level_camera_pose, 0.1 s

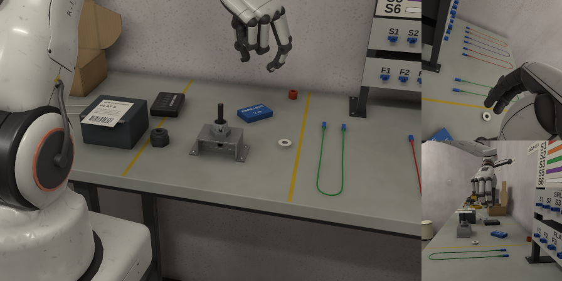R 111 382 1011, 7 99 8, 79 -1 -61, 54, tips 21 29 177, 34 104 178, 9 104 178, -14 57 94, -31 56 84. Camera 1418, 0 51 86, 100 0 0
R528596503507599508579499439054t500500500i500500500m500500500r500500500l500500500

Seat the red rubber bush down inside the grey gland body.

R535599513507599514590499457054m500500499r500500499
